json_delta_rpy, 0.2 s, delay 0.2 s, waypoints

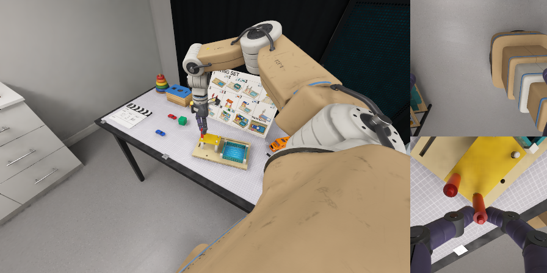R 422 -455 898, -5 2 -100, -88 47 6, 6, tips 0 -10 145, 0 12 146. L 404 355 1136, 0 0 -100, 0 -100 0, 126, tips 0 75 146, 0 -74 147. Base. Head -50 45. Camera 74 -63 1380, 45 -54 -71, -77 -64 0

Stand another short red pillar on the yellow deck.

{"right": {"position": {"x": 1.3, "y": 0.1, "z": -1.9}, "rotation": {"roll": 0.0, "pitch": -0.1, "yaw": 0.0}, "grip": 0.00, "thumb": {"thumb_x": 0.0, "thumb_y": 28.1, "thumb_z": -17.1}, "index": {"index_x": 0.0, "index_y": -45.0, "index_z": -35.0}}, "left": {"position": {"x": 0.0, "y": -0.2, "z": 0.0}}, "head": {"pan": 0.2, "tilt": 0.0}}
